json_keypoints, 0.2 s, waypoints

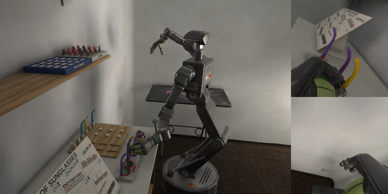R 481 -178 453, 0 0 -100, 100 0 0, 96, tips 15 -12 123, 21 106 124, 4 106 125, -13 107 122, -28 104 102. L 126 807 72, 86 38 -33, 39 -92 -5, 0, tips 14 -41 124, 23 -55 125, 6 -54 126, -11 -43 56, -22 -42 51. Base. Camera -491 1716 782, 47 -81 -34, -86 -50 1
{"right": {"points": [480.8, -177.6, 572.6, 422.6, -177.7, 452.8, 538.6, -177.7, 452.5], "thumb": [15.0, -12.0, 123.1], "index": [21.1, 105.6, 124.2], "middle": [4.0, 106.3, 125.3], "ring": [-12.5, 106.7, 121.6], "little": [-28.1, 104.4, 102.2]}, "left": {"points": [22.1, 761.1, 111.6, 129.5, 797.6, 71.3, 121.8, 816.0, 72.3], "thumb": [14.0, -40.7, 124.4], "index": [22.7, -54.7, 125.1], "middle": [5.8, -54.4, 125.5], "ring": [-10.5, -43.1, 56.2], "little": [-22.1, -42.1, 51.1]}, "base": [0.0, 0.0, 0.000]}

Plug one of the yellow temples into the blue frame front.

{"right": {"points": [480.9, -177.1, 572.6, 422.7, -177.0, 452.7, 538.7, -177.1, 452.6]}, "left": {"points": [22.6, 761.1, 108.2, 130.0, 797.5, 67.9, 122.3, 815.9, 68.9], "thumb": [19.3, -80.6, 100.5], "index": [19.6, -35.7, 115.6], "middle": [4.8, -34.4, 112.8], "ring": [-10.7, -43.4, 56.1], "little": [-21.5, -41.4, 51.7]}, "base": [0.1, 0.1, 0.000]}
